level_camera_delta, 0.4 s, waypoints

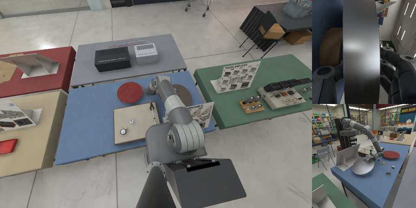R 199 939 593, 99 11 -6, 11 -99 -1, 18, tips 0 -19 172, 30 23 176, 0 22 176, -30 22 176. Base. Head -10 63. Camera 1027, 0 89 45, 100 0 0

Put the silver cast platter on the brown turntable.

R500504500500500501482t500516495i500490499m500490498r500490499 B500500500
